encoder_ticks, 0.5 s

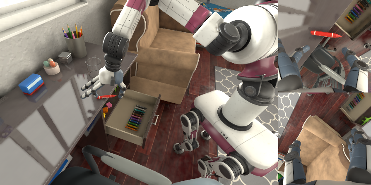R joints 169 2 79 82 138 91 165, 519 76 702, 0 0 -100, 0 100 0, 126, tips 0 -75 145, 23 74 147, 0 74 147, -23 74 147. L joints 148 27 -85 112 -96 60 117, 268 699 435, 5 19 -98, -22 -95 -20, 86, tips 0 56 145, 23 -102 129, 0 -48 147, -23 -101 131. Torso joints 47. Camera -183 797 905, 62 -35 -70, -43 -90 6
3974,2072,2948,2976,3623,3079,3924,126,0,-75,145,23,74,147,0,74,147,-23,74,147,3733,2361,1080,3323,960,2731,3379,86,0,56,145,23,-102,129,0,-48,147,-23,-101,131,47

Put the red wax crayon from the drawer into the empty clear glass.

3975,2072,2949,2976,3623,3079,3924,126,0,-75,145,23,74,147,0,74,147,-23,74,147,3739,2318,1146,3523,1384,2631,3038,51,0,41,145,23,-103,130,0,-25,147,-23,-103,129,47
